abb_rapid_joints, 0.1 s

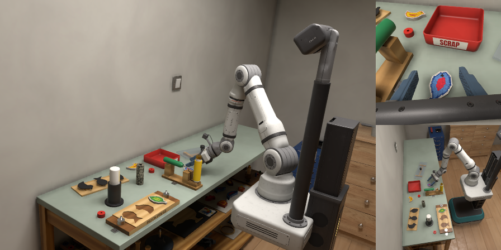R joints 24 35 137 133 48 6, 548 -82 855, 76 26 -59, 32 -95 1, 72. Torso joints 474. Base. Camera -323 1311 1564, 52 -80 -29, -82 -56 8
MoveAbsJ [23.7,35.3,137.2,133.3,48.3,6.4], vmax, fine, tool0;
g_MoveTo 71.9;
Set_torso [474.2];
Set_base [0.0,0.0,0.0];

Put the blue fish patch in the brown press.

MoveAbsJ [23.7,38.0,136.7,134.7,49.0,4.9], vmax, fine, tool0;
Set_base [0.2,0.0,0.0];
